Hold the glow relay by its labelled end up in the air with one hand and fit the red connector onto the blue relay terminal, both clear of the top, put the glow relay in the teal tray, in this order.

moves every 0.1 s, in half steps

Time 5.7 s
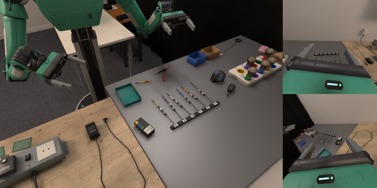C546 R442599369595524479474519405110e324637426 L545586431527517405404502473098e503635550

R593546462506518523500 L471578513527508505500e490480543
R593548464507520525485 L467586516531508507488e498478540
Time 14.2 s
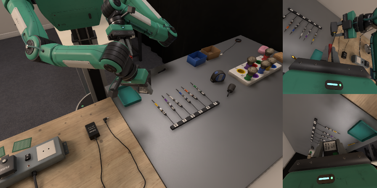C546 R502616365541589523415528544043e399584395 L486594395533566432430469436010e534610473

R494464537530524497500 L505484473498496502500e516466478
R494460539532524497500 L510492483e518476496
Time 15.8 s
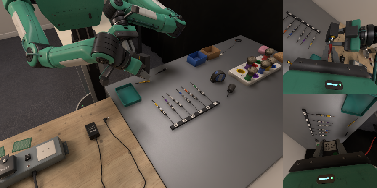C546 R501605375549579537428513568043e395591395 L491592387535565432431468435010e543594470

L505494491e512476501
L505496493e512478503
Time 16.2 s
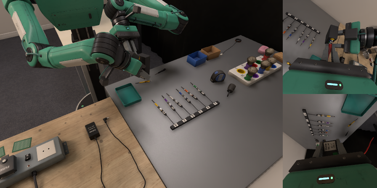C546 R501605375549579537428513568043e395591395 L492591386535565432431468434010e545590470

L507494491e510480503
L505498493e506488501
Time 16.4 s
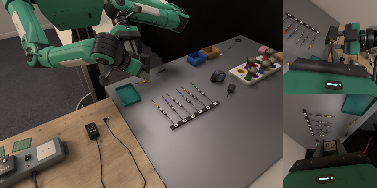C546 R501605375549579537428513568043e395591395 L493591385535565432431468435010e546587471

Le504496502
hold
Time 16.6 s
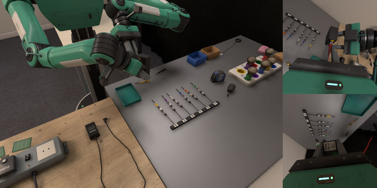C546 R501605375549579537428513569043e395591395 L493591385534565432431468435010e547587471

hold
R495496509498498498500 Le502492500
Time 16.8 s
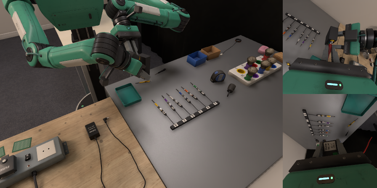C546 R501605375549579537428513568043e395591395 L493591385534565432431468435010e547587471

R493496509498498496500 L504496496e506484501
R493496509496496496500 L505494493498498498500e508480501
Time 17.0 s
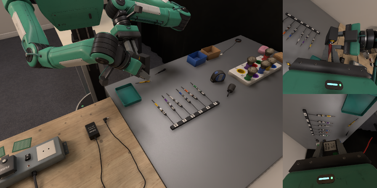C546 R501605375550579536429514569043e395591395 L493591385534565432431468435010e547585471

L509494491e508482501
R493498509496494496500 L513494487e508486503
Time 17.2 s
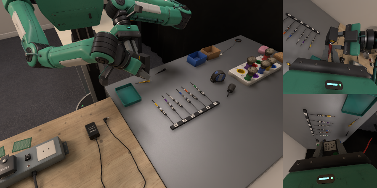C546 R501605375550579536428514568043e394591395 L493591385534565433431468434010e548583471

L515496486
R493498511 L513494487
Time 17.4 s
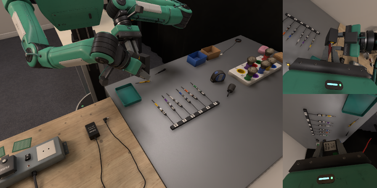C546 R501605375550579536428515568043e394591395 L494591384534566433431468435010e549582471

R493498511496496496500 L509496491496498496500
hold
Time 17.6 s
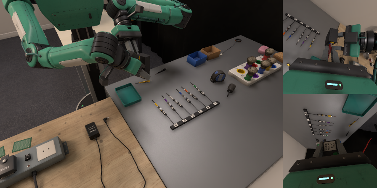C546 R501604375551579536428515568043e394591395 L494590384534565432431468435010e549582471

L509496491
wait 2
R495498509500496498500 L508496495498498498500
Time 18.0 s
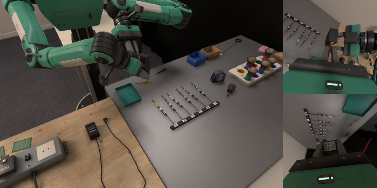C546 R501605375551579535428515568043e394591395 L494591384534565432431468435010e549582471

R499498506500498500500 L504496498
R500496500502500502500 L498498502498498500500
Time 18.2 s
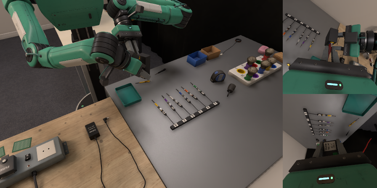C546 R501604375551578536428515568043e395591395 L494590384534566433431468435010e549582471

R502496498502502504500 L494500505500500502500
R502496498502502502500
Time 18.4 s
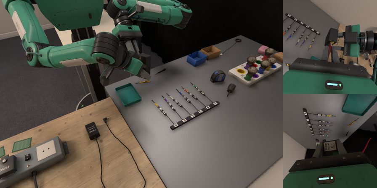C546 R502605375550579537428514568043e395590395 L495590384534565432432468434010e549582472

L491500507
hold
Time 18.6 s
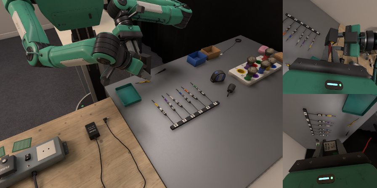C546 R502605375550579537428514568043e396590395 L495591384534565432432468434010e549582472

hold
L496498502500500500500
hold
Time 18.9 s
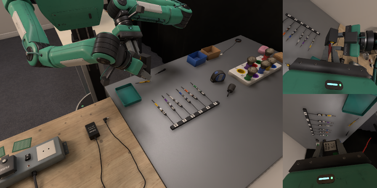C546 R502605375550579537428514568043e396590395 L495590384534565432432468434010e549582472

L496498502
hold
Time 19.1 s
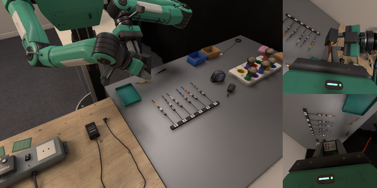C546 R502605375550579537428513568043e396590395 L495590384534565432432467434010e549582472

hold
L496498502
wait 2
L496498502
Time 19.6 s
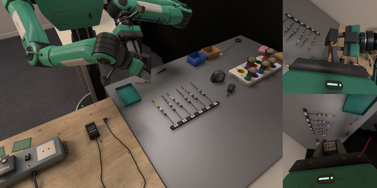C546 R502605374550579537428513569043e396590395 L496590384534565432432467434010e549582472

L496498502500500500514
hold
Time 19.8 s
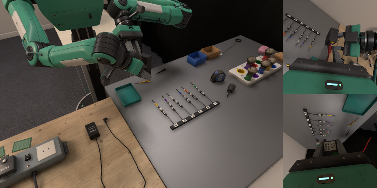C546 R502604374550579537429513569043e396590395 L495590384534565432432467434024e549582472

hold
hold
L496498502
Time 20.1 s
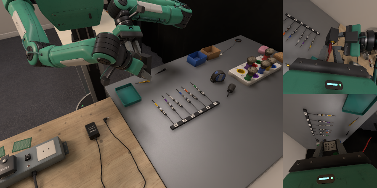C546 R502604374550579537429513569043e396590395 L496590384534565432432467434024e549582472

L489498507
L482496516502502500500
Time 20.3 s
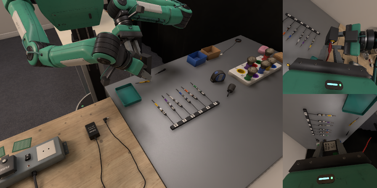C546 R502604374550579537429513569043e396590395 L494591385534565432432467434024e549582472

R490502505496498500500 L473492527
R485506512490494503500 L472486541502502500507e502488496
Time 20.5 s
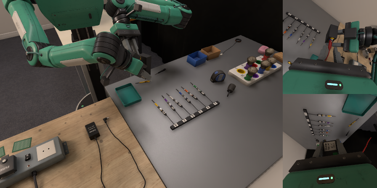C546 R502605375549579536428513568043e396590395 L493590387533566432431468435024e549582471

R478514518481488506500 L492490559502506496500e525476532
R474516523473484509500 L524496574501514492513
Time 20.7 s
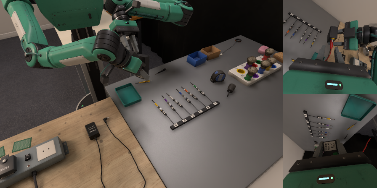C546 R499607376545584531424517563043e394591395 L492589394533565432429470437038e550580473

R474520523469482509500 L555508567505524487500
R476518521469482509500 L575518548506532485507
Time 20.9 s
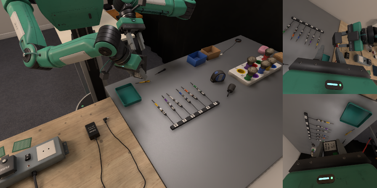C546 R498608378542587526421521557043e392592394 L497590400530565431424473441038e556577486

R474518517469480509500 L584522533506536483500
R473514513469480509500 L584522529506536481507
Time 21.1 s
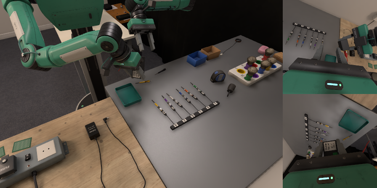C546 R495611380536592516415525547043e390592393 L508593404523566428413481454053e561572503

R475512513469480509500 L577522528504532483500
R477512512467480512500 L573520528504526485507
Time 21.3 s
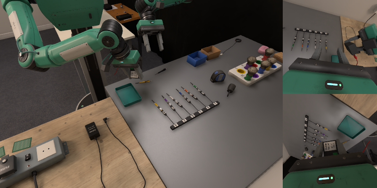C546 R492613381532595508411527537043e388592392 L517596407519566427408487464060e562565518

R479512512467480512500 L557514522503518492500
R481512512467482510500 L536508514502510496500
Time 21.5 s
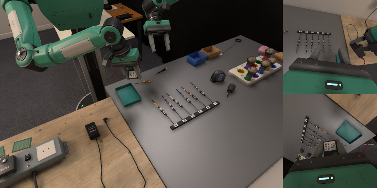C546 R491614382528596500408527530043e387591391 L521597409517566427406489468059e562560527

R479512510469482509500 L517504506
R479510510469480509500
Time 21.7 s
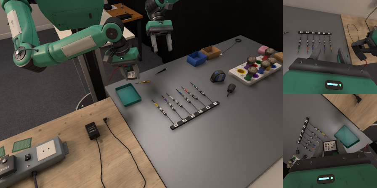C546 R489616383525596488405526518043e386591390 L524598410516566427405490470059e562559530

R479510512469480509500
R481510514467480510500 L496498502
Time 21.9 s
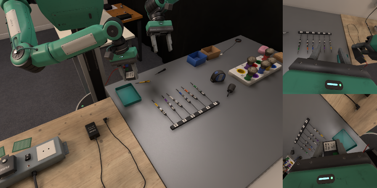C546 R487617385523595479403525508043e385590389 L524598410516566427405490470059e562559530

R481508514467482510500
R481508512467482512500
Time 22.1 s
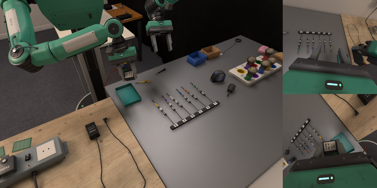C546 R485618386521592468402522498043e384589388 L524598410516566427405490470059e562559530

R481512512469480511500
R481514514469480509500e495482490
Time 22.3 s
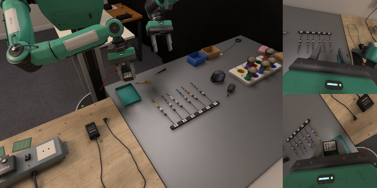C546 R484620387520589459402517488043e383587387 L524598410516566427405490470059e562559530

R483516514467480510500e496466484
R485518514467482510500e503466488
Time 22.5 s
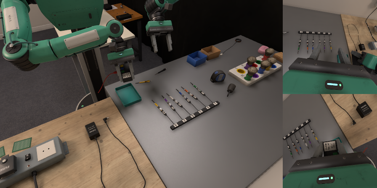C546 R482622388520584450403511479043e383584386 L524598410517566427405490469059e562559530

R488524515469482509500e509460489
R490532517471482509500e514464495 L498496502
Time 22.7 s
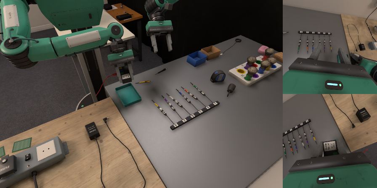C546 R481625389521578442404506472043e383580385 L524598410516566427405490470059e562559530

R498558516479486508500e519492506
R508584515488492505500e528508515
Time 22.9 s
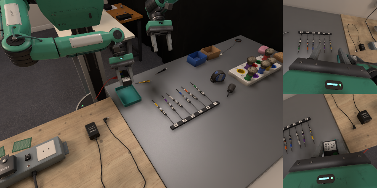C546 R481632391522575437405501468043e385578385 L524598410517566427405490469059e562558530

R513592513e530516519
R515580510e524526522
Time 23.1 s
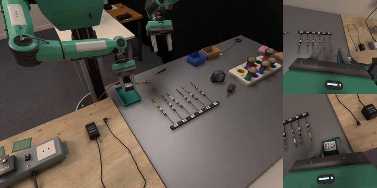C546 R483642392522574437406500467043e388580387 L524598410517566427405490469059e562559530

R509556509e514528519
R503530506e509516511
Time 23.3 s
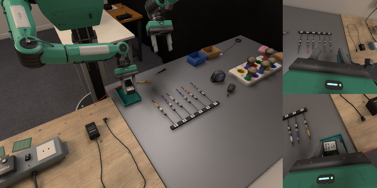C546 R484647393522574437406500467043e390583389 L524598410517566427405490469059e562559530

R498510502
hold
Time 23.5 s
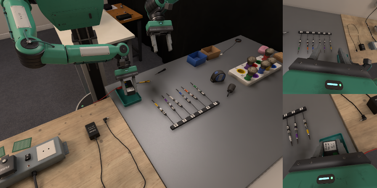C546 R484648393522574437406500467043e390584389 L524598410517566427405490469059e562559530

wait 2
R498498500
R500502500
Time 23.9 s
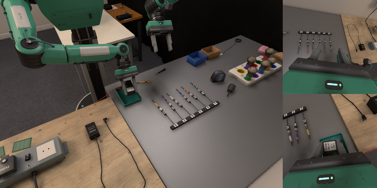C546 R485648393522574437406500467043e390584389 L524598410516566427405490469059e562559530

R500508500
R498510500500498500500
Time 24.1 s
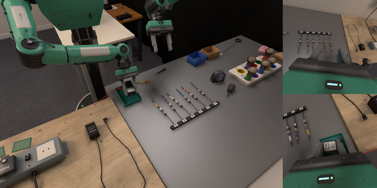C546 R485649392522574437406500467043e391584390 L524598410517566427405490469059e562559530

R498508500
R498508500498498500500
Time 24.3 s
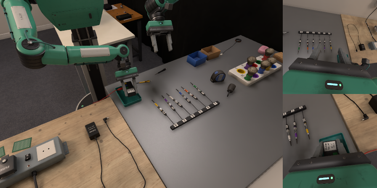C546 R485651392523574437406500466043e390585390 L524598410517566427405490469059e562559530

R498508500
R498510502
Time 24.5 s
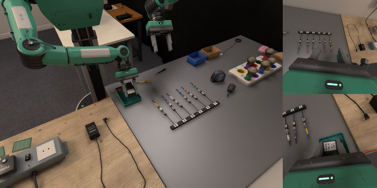C546 R485652392523574437406500466043e391585390 L524598410517566427405490469059e562559530

R498508502
R496508502
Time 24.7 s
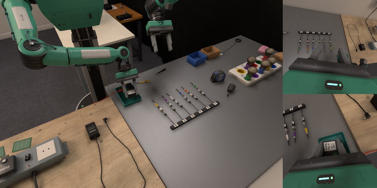C546 R485653392523574437406499466043e391586391 L524598410517566427405490469059e562559530

R496508500
R498508500
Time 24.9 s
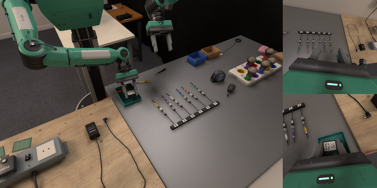C546 R485654392523574437406500466043e391587391 L524598410517566427405490469059e562559530

R498508500
R498508502
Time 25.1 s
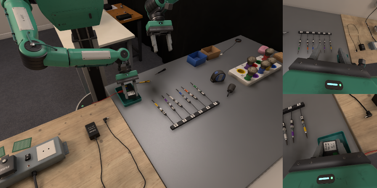C546 R485655392523574437406500466043e391587391 L524598410517566427405490469059e562559530

R496508502
R496510502
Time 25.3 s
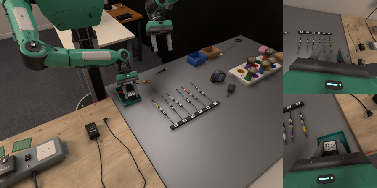C546 R485656392523574437406499466043e391588391 L524598410517566427405490469059e562559530

R498498500500500500500
R498494502500500498500
